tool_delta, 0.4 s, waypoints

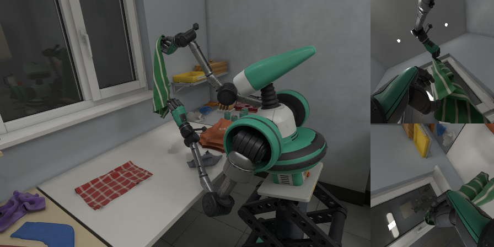R -124 -10 1283, -77 -39 51, 3 77 63, 0, tips 15 49 121, 23 58 126, 4 50 124, -13 49 121, -28 51 109. L -100 330 1166, -58 -15 80, -10 99 11, 48, tips 15 -16 124, 21 -78 125, 4 -78 125, -13 -79 121, -28 -81 109. Base. Camera 1442, -3 35 94, 100 9 0

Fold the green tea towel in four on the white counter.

R500500500t503519490i497481492m500496498r500500500l500500500 L520510517517490503502t500501500i500499500m500499500l500500500 B500500500
